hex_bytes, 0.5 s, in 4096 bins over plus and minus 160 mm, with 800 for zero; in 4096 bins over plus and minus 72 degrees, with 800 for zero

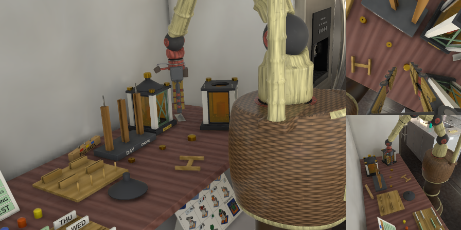R -10 533 1741, 1 100 0, 0 0 100, 41. Base. Camera 697, -2 31 95, 100 7 0

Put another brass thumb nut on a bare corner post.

B0856BB867FE8015D1B08800800800
